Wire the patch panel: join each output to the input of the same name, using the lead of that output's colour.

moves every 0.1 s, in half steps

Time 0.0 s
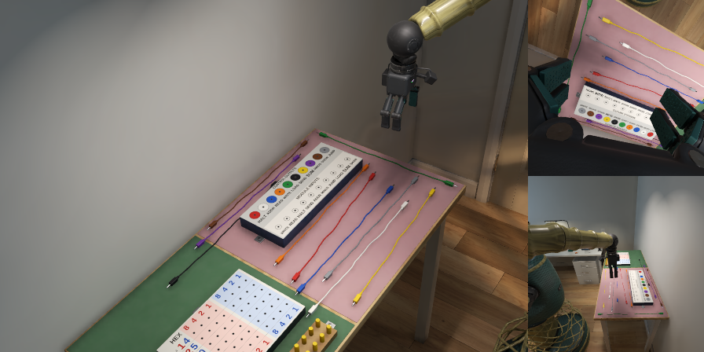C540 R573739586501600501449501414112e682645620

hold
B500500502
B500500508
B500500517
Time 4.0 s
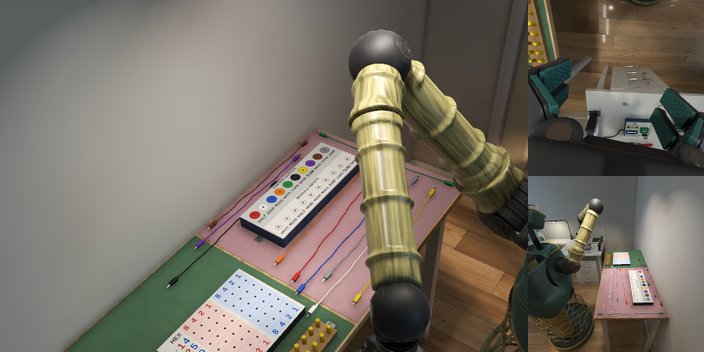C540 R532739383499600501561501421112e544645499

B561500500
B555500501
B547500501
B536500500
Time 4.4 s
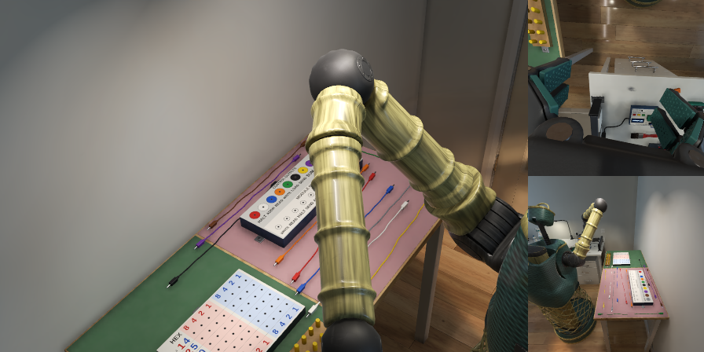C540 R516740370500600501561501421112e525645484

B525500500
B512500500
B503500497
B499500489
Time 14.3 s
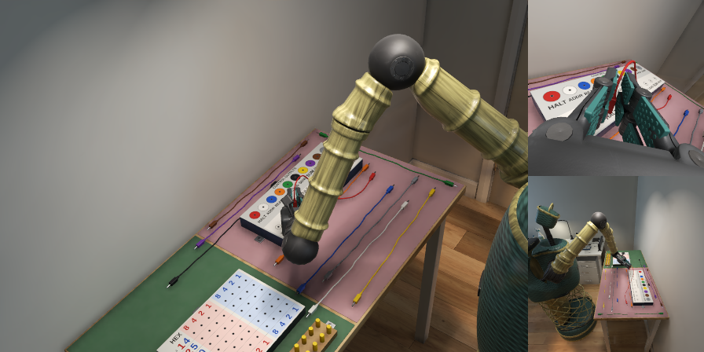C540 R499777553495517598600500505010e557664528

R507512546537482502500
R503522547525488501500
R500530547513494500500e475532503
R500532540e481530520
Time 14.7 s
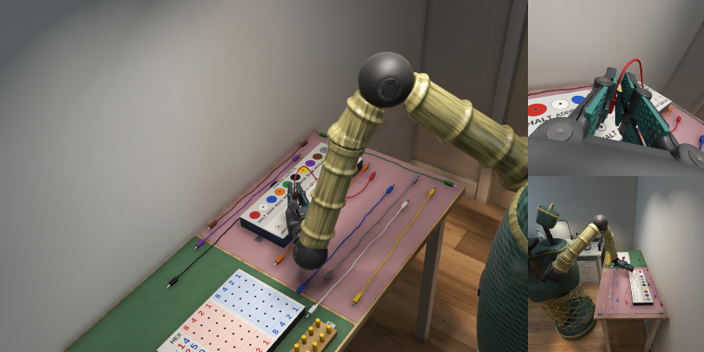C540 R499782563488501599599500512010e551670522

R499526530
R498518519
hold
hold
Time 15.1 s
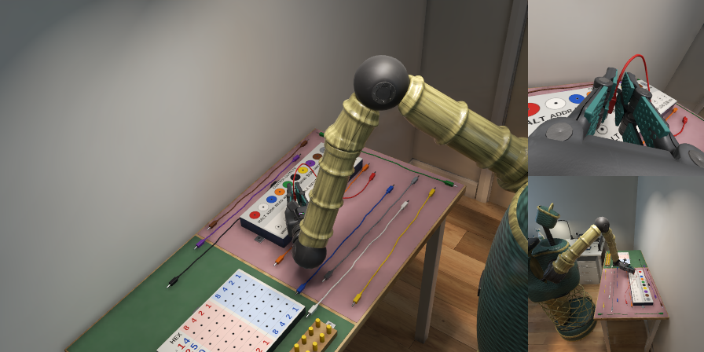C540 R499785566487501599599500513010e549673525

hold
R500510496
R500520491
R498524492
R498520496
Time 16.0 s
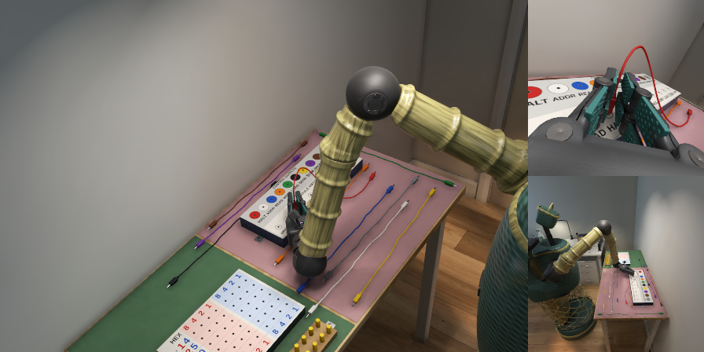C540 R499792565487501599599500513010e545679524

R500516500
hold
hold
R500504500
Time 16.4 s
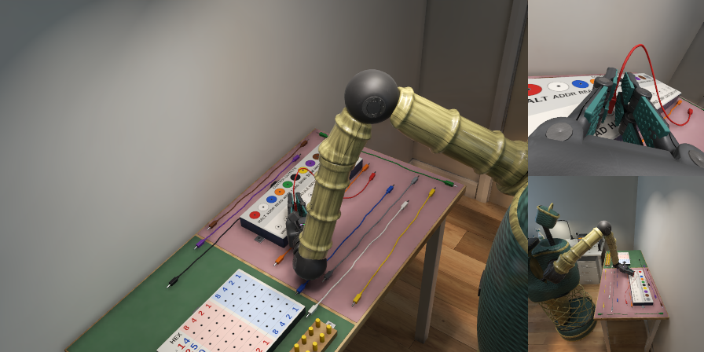C540 R499793565487500599599500513010e544681523

R500500500497500499512
hold
R502498499
hold
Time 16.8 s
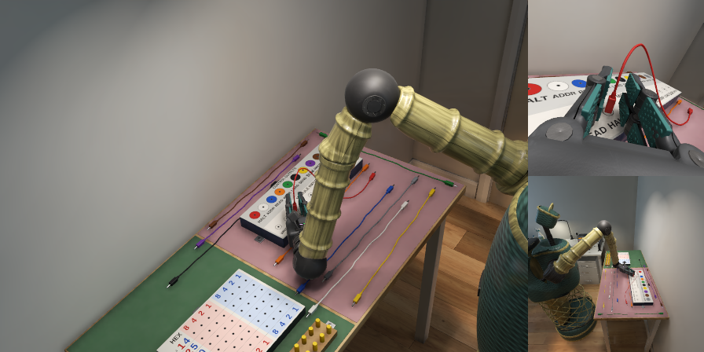C540 R499793565487501599599500513022e544680524

hold
R500496491
R502488481498502501500
R503472470494504501500e517474503
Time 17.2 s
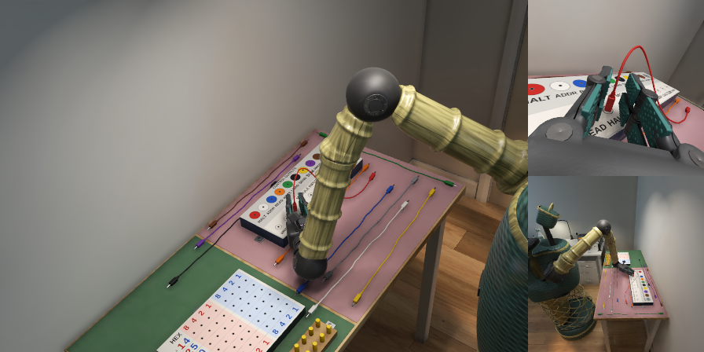C540 R499792562488502599599500512022e545679523

R506456466488510499500e530456512
R510440475479518499500e547440528
R513432489470526499514e563432552
R519432511461532501500e575434581
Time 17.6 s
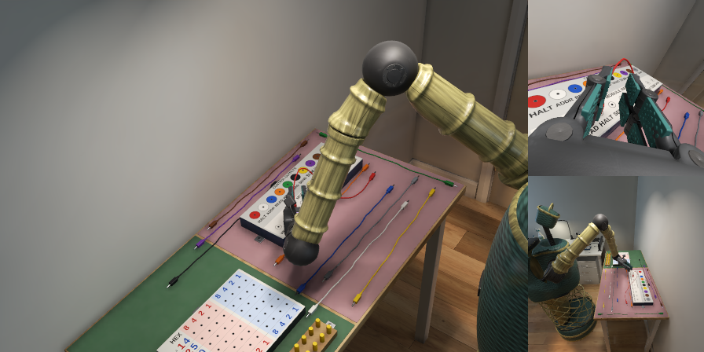C540 R501781558500516599600500500022e554667529

R525436533456538506500e583444602
R531440545455540508500e589454615
R537446549454542511500e592466617
R542454551454542516500e597476617
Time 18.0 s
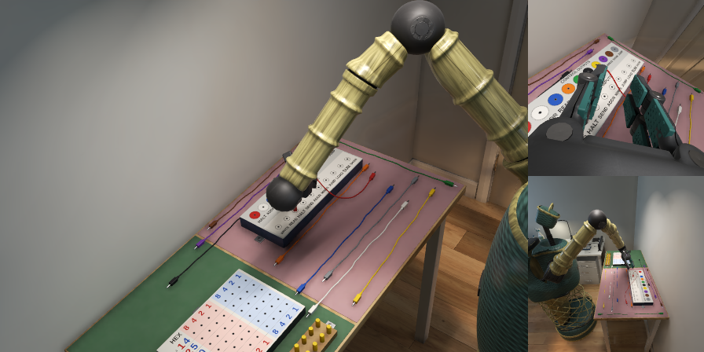C540 R507768566525547585596500472036e572657552

R547466551453542518500e600488618
R554484552455544522500e605500620
R561502553457544525500e609512620
R568518549463546529500e614520616
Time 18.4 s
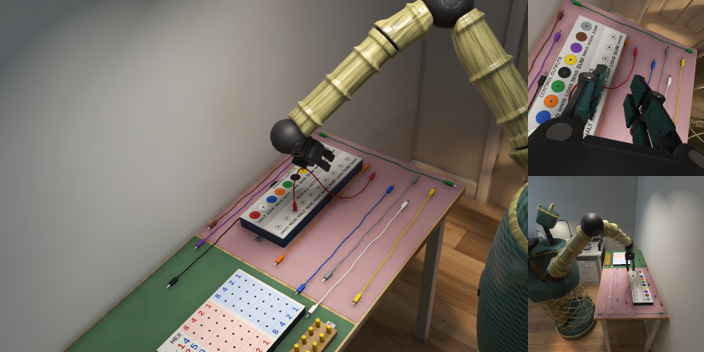C540 R520765579537579549580500440036e594656578

R571528546467552529500
R571530537474560528500
R569530529481568525500e601526571
R567528519489578519500e588520553
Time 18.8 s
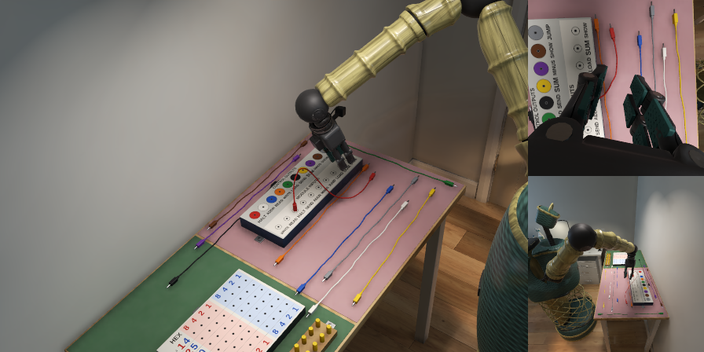C540 R536772586534592517544500410036e618662598

R563526512494584514500e578514538
R555524509498586514500e577506527
R552524506501588515500e578504520
R545526505503590514500e572498512
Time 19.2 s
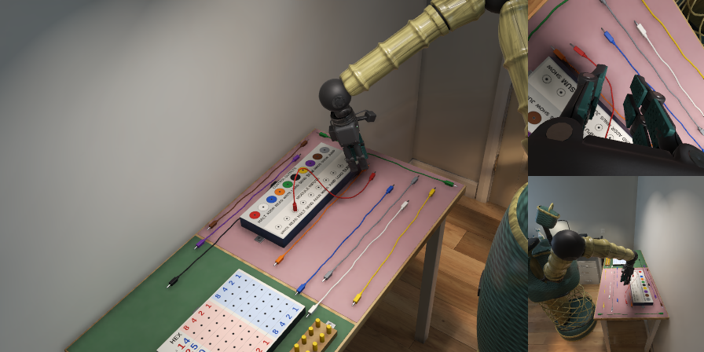C540 R548778588526596495480501402036e635664604

R539526503504592513500e568490503
R531526505506592513500e557480490
R524524508509592514500e544470476
R518524514512594510500e522460463
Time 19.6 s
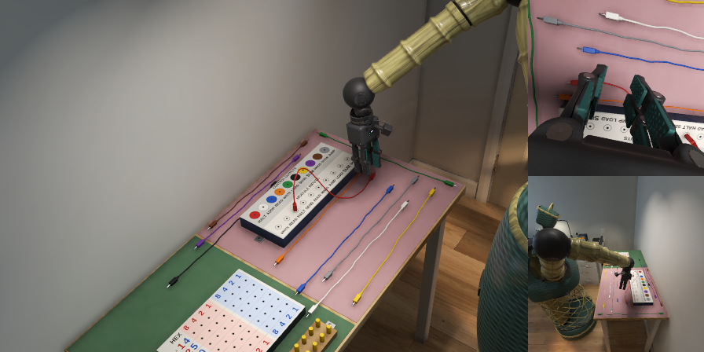C540 R554784590510599488422500437036e647660603

R512526516514594506500e498450450
R509528522515594504500e469442437
R505526529517594503500e446438426
R502526537518594500500e424444421
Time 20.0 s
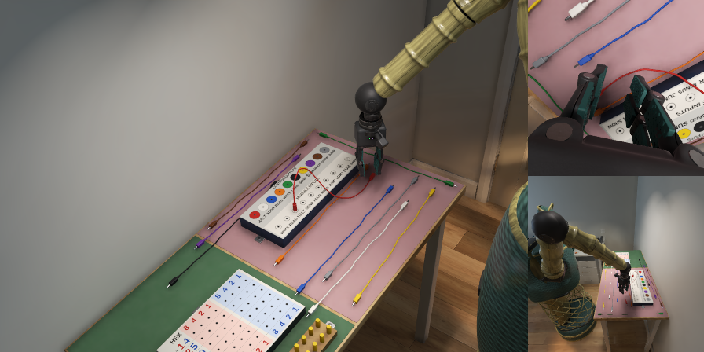C540 R556790596500600496400500503036e642648590

R503530543516588497500
R502536541512574497500
R501542535510558497500
R502546521507536497500
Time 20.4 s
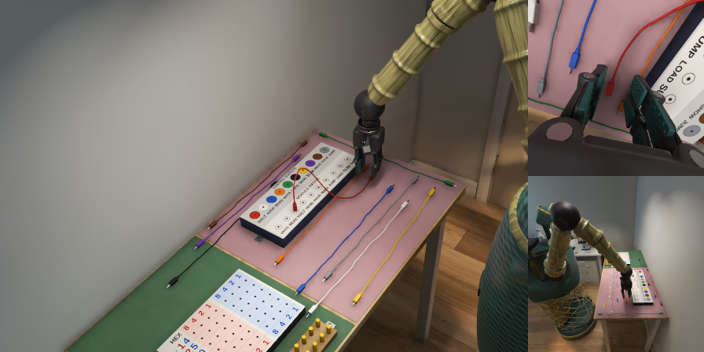C540 R556798604503600504414500551036e623643577

R501544511504518498500e448516498
R500536504e470516508
R503524501e481512507
R502510499e490504503
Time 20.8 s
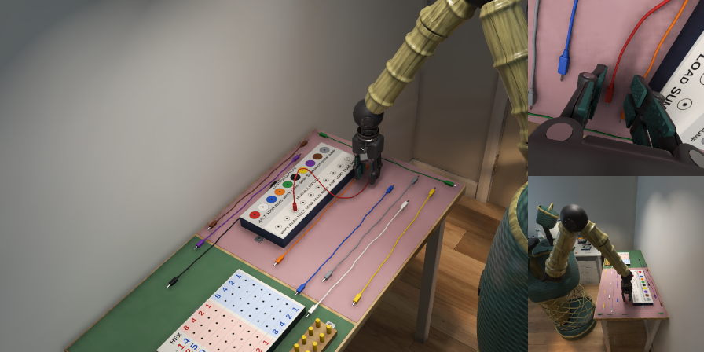C540 R556805605503600505417500555036e615646577

Re496502502
hold
hold
R501500497500498500484
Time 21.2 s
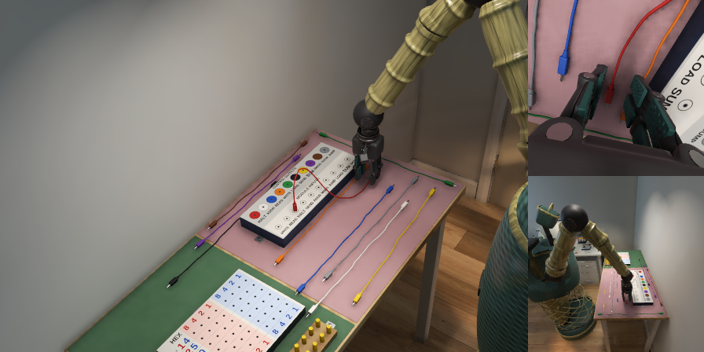C540 R556805605503600505416500555036e614646578

R504502494500494500500
R505506491500492500500
R504508494500494500500
R503510496
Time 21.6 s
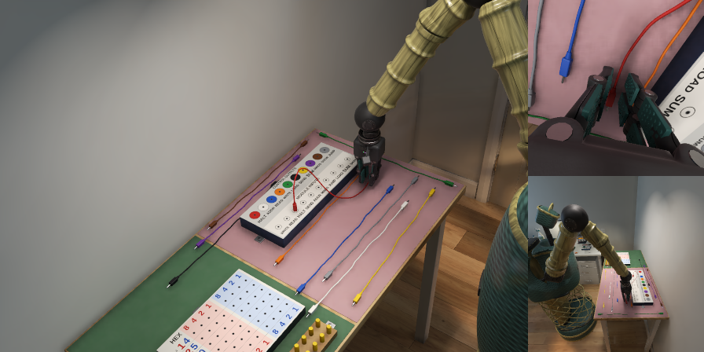C540 R557806604503600505414500551020e614646578

R502510499
R500510500
R500510500
R499512498
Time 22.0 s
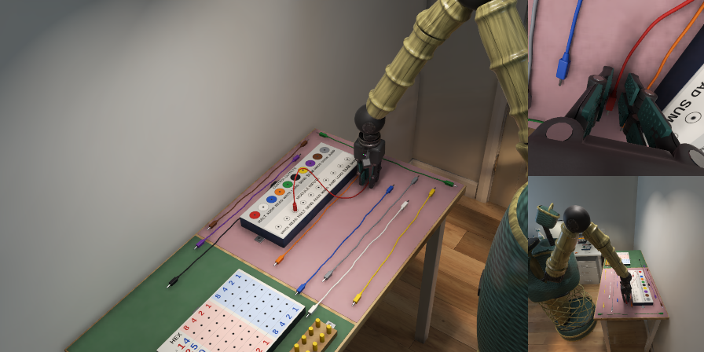C540 R557809604503600505414500551020e612647578

R499512498
R499510498e494508505
R500500500500500500480e498500496
Re497498493
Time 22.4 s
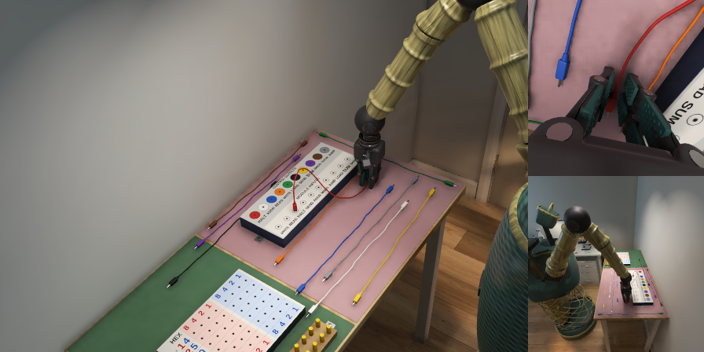C540 R557809604503600504414500551011e612648579

R499500498
hold
hold
hold
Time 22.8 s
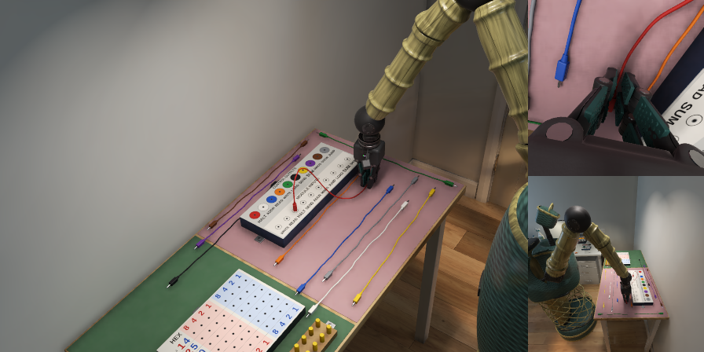C540 R557809604503600505414500551010e611648578

R500488500
R499474498
R494452496496500502500
R483434493492502506500e576484519
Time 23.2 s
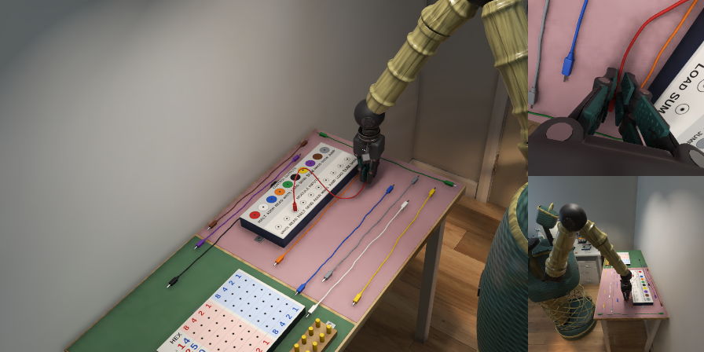C540 R556802603502600503414500551010e616645577

R463424487481504511500e600500545
R441422480473504518500e603520561
R419428470464506522500
R403434465459508526500
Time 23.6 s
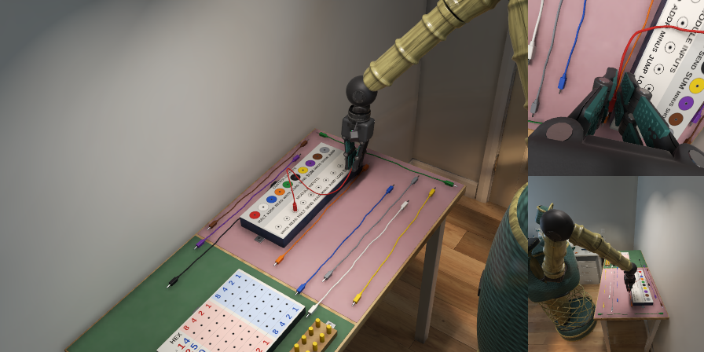C540 R542786598489598483416500555010e635648589

R397440466457508530500
R397444466458508532500e546590595
R401446466458506532500
R402448467458504533500
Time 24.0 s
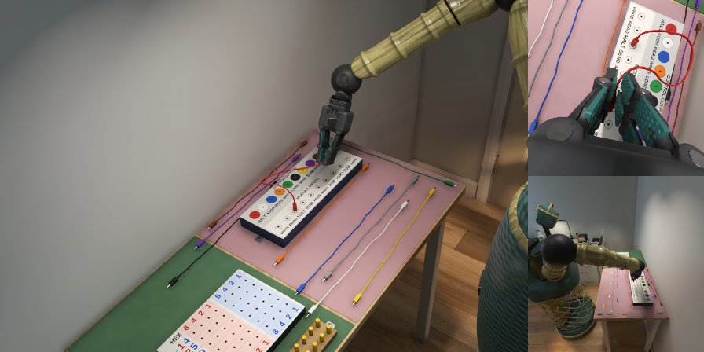C540 R521774590468584455419501558010e644665607

R402450467457504534500
R405454468457504534500
R407460469458504533500
R408466471460504533500
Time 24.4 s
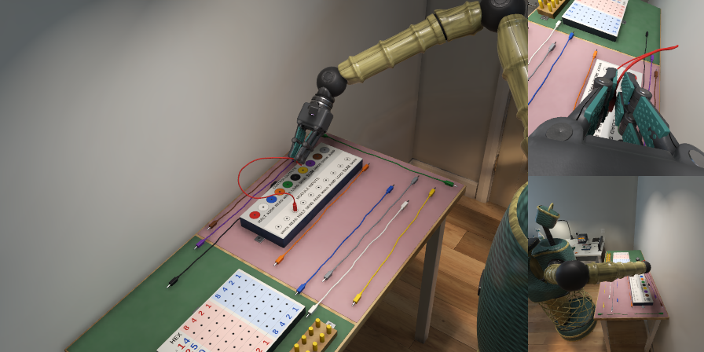C540 R501765583451558435420500560010e642685621

R411482472460504533500e457590539
R411502472458504533500e440580527
R413526471460504533500e428582521
R421548474465506528500e424588517
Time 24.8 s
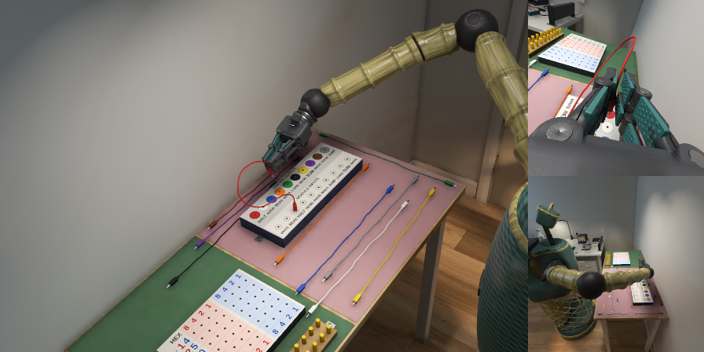C540 R483766576441525423421500561010e629702627

R437562475471506523500e431588513
R450566475479504517500e444588512
R464562475489502510500
R475556476
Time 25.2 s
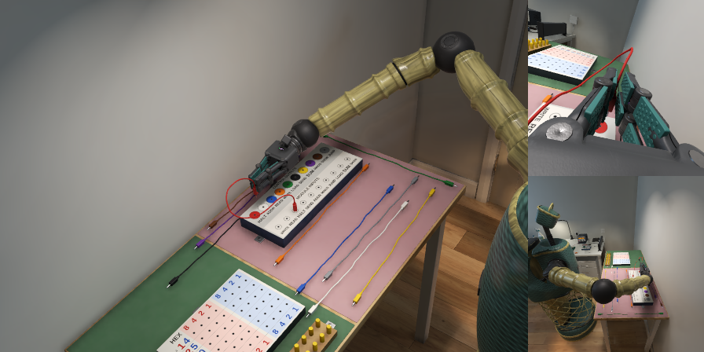C540 R473779572438509422422500562010e617719628

R487540482
R493526486
R497514493
hold
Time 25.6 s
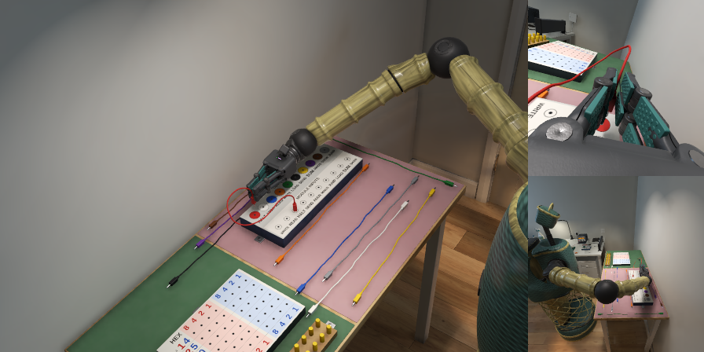C540 R472784569438509422422500563010e613723628

hold
hold
hold
R498516492
R498532487
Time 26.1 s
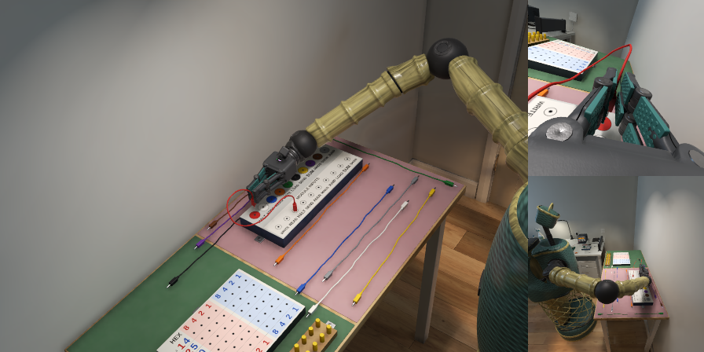C540 R472785569438509422422500562010e612723628

R497534490
R500524496
R502520499
R500522500
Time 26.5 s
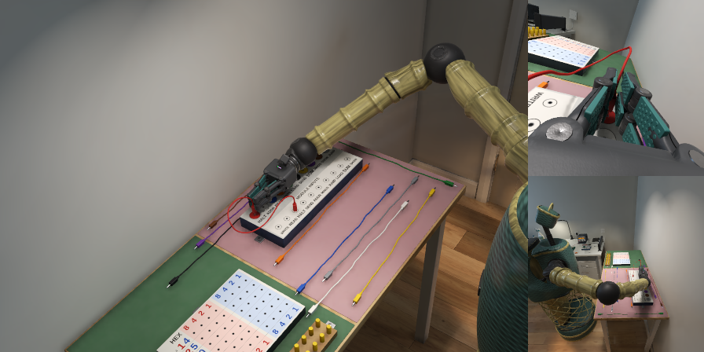C540 R471791568438509422422500562010e611727628

R500530500
R501536502
R503530501
R500528500
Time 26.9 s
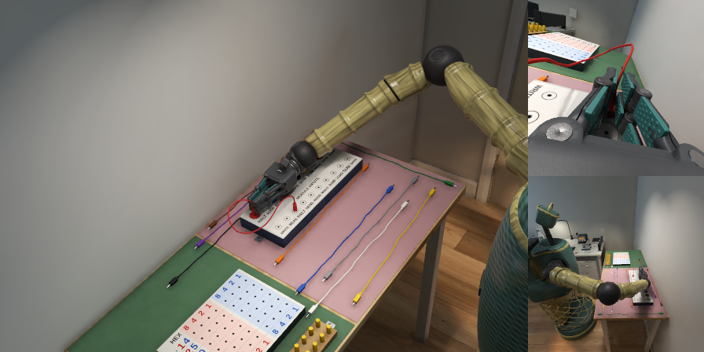C540 R471794568438509422422500563010e610729628

hold
R502518499498500501500
hold
hold
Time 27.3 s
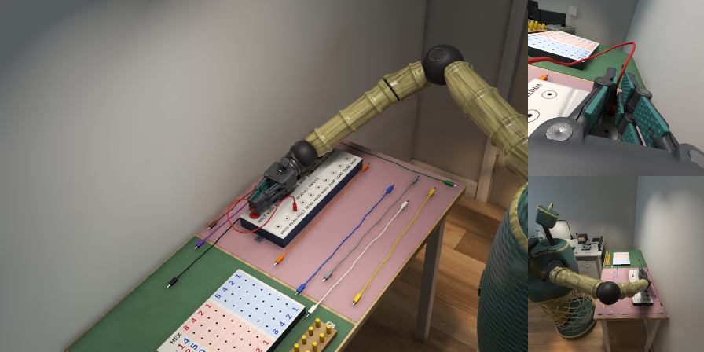C540 R471795568438511423422500563010e610728628

hold
hold
R499506498
R499498498496500502512
R499496498
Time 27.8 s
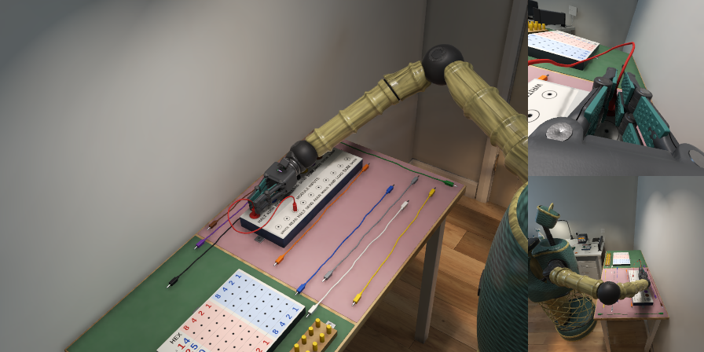C540 R471794568438511423422500563016e610728628

hold
hold
R501498502
R505494506
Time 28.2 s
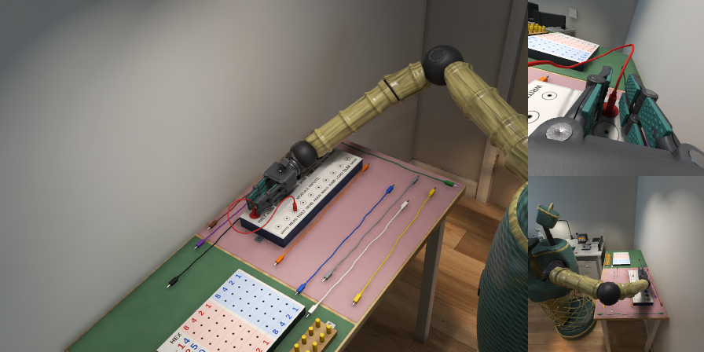C540 R471794568438509422422500563022e610728628

R513486514
R525468524504500498500
R533450531506500495514
R538432524511500490500e557440503
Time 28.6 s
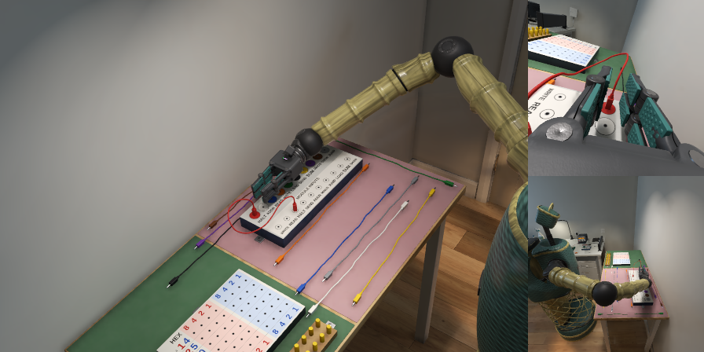C540 R477786574438513423422500563030e616723629

R538424515516500488500
R538422506518500487500
R535426499519498484500
R534430492520498481500
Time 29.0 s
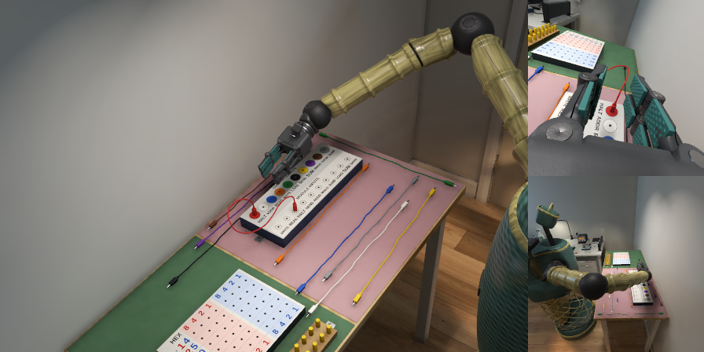C540 R485770575440529426422500563036e627704627

R537434489522500481500
R543440488524500482500
R549446487524498480500
R562464486526498476500
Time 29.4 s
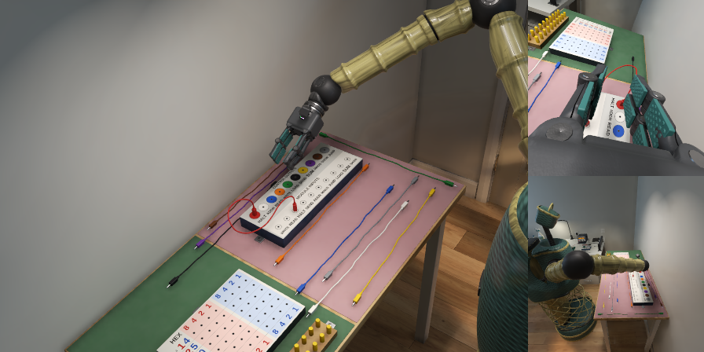C540 R495758573445549432422500563036e634680617

R580488486532500474500
R596512487533500473500e528384411
R605536487534500470500e520394408
R608552490534500470500
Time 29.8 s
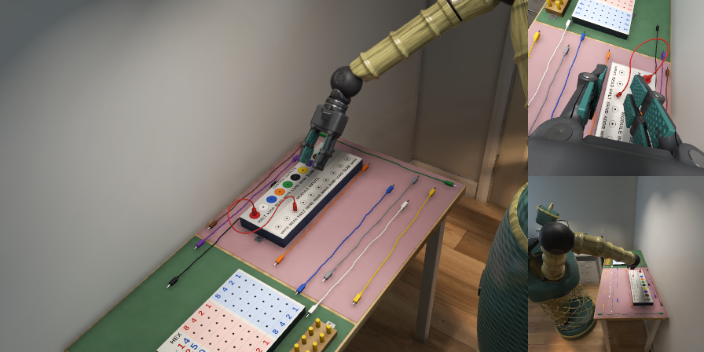C540 R513761571455570446423499564036e641657599

R608558490534498470500
R610558489535498467500
R611558491535500467500
R611560491536500469500
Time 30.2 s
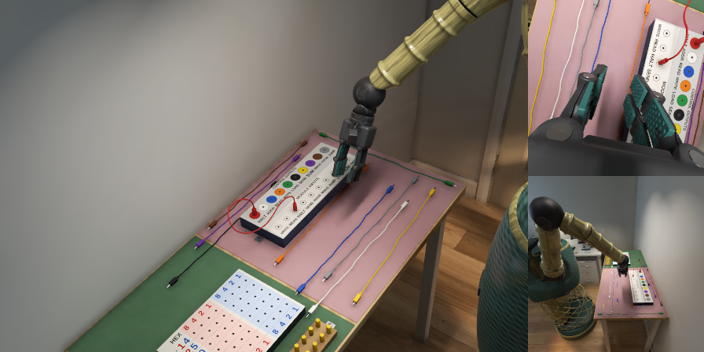C540 R536773570471589466423500564036e639638576

R613562494534500470500e443442374
R613562494533500468500e430454374
R614564496533500468500
R603566497533500471500
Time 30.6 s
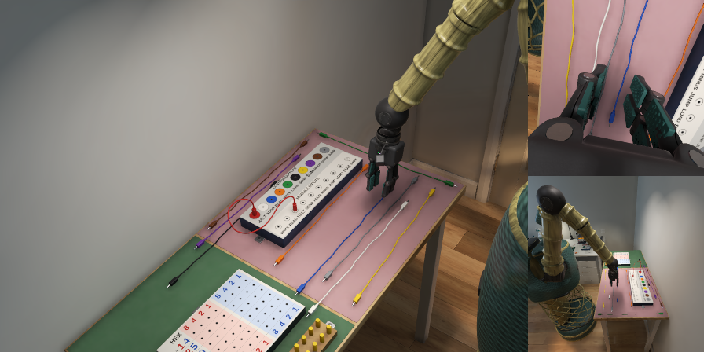C540 R563788570493599492423500564036e627628551

R588566498528500475500
R564566500520500481500
R540562500510498488500
R520550499505500493500
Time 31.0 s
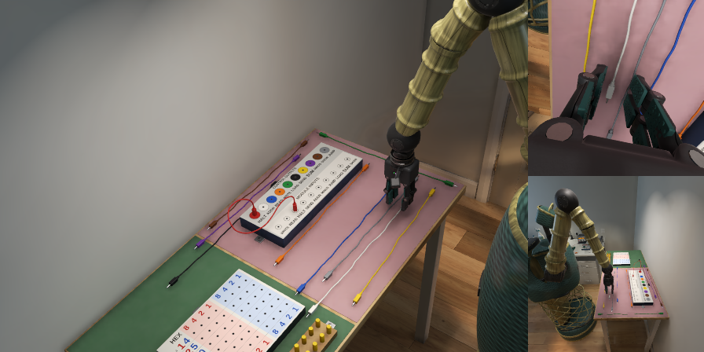C540 R575801570503600504423500564036e607631538

R508534498
R501518497
R500508500
hold
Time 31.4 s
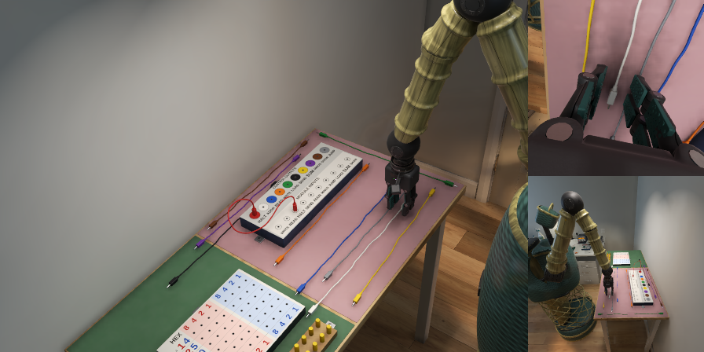C540 R575805569504600505423500564036e600634539

hold
hold
hold
R500508500500500500484
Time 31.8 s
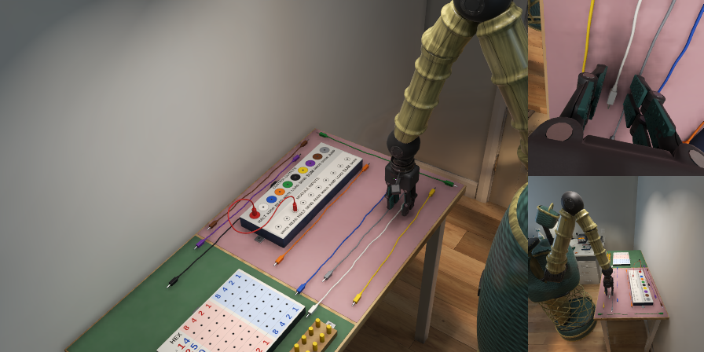C540 R575805570504600505423500564036e600634539

R499518498
R499524498
R498520501
R500510500
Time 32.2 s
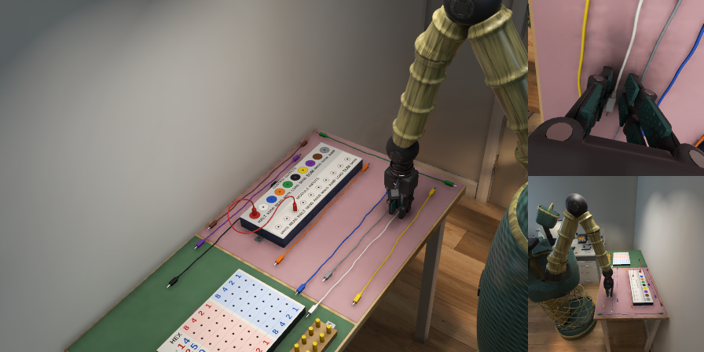C540 R575809569504600505423500564020e596636542

hold
hold
R500504500500500500480
hold
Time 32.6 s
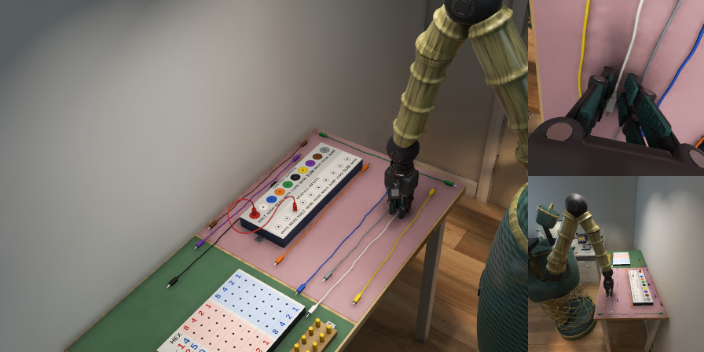C540 R575809569504600504423501564012e597636542

hold
hold
hold
hold
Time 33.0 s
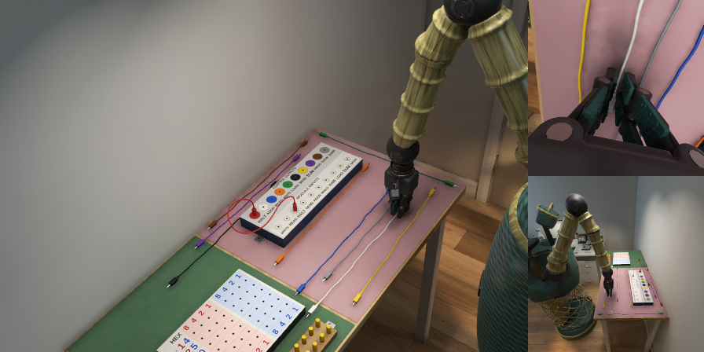C540 R575809569504600505423500564010e596636542

R500492500
R497476499
R495452498497500504500
R484434499493498508500e589462506
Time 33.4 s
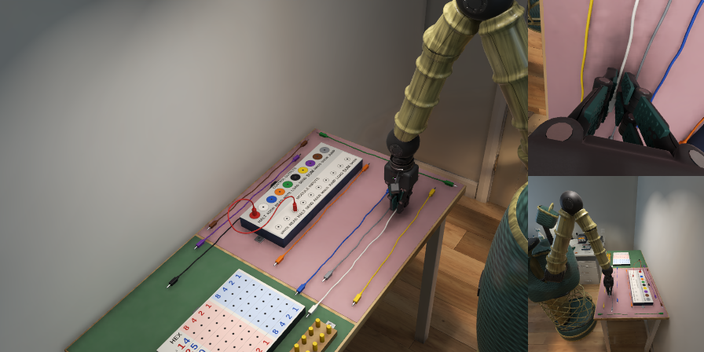C540 R574804569503600504423500564010e602633540

R463424502485498514500e616466537
R440424505477500518500e623480565
R417430507471500523500e619504598
R401436506467500527500e607526624
